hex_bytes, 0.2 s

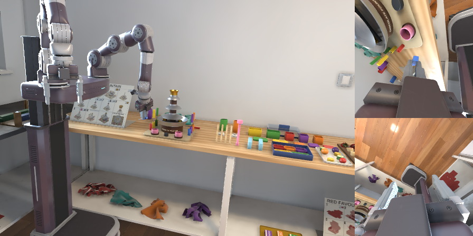R -388 201 932, 0 100 1, -87 0 -49, 94. L -176 405 1553, -5 87 50, -74 30 -60, 11. Base. Camera 1337, 1 25 97, 100 -6 0

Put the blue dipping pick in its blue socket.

8008008008008008000008C67456CD8038E9664EA1800800800
